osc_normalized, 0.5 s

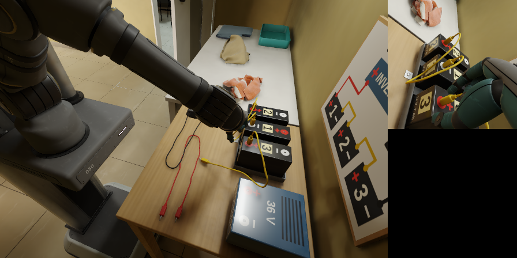R 536 169 160, 12 8 -99, 38 92 12, 20, tips 13 17 105, 13 62 105, 5 37 62. Base. Camera 532 -217 545, -22 67 -71, 95 32 2

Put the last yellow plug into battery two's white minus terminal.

[-0.086, -0.119, -0.337, 0.085, 0.725, 0.233, 0.50, 0.000, 0.000, 0.000, 0.000, 0.000, 0.000, 0.000, 0.000, 0.000, 0.000, 0.000, 0.000]
